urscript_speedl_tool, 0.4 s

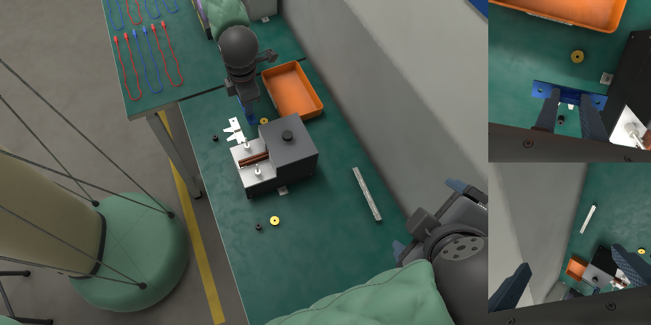R 223 507 160, 18 80 57, -58 56 -60, 110. L -63 736 558, 0 100 0, 33 0 -94, 27. Base. Camera 836, -8 88 46, 100 10 0

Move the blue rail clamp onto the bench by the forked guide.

speedl(in_tool([0.000, 0.000, 0.000, 0.00, 0.00, 0.00]), a=5) # right
rq_move(0) # right
speedl(in_tool([0.006, -0.018, 0.159, 0.00, 0.00, 0.00]), a=5) # left
rq_move(255) # left
set_base([0.000, 0.000, 0.000])
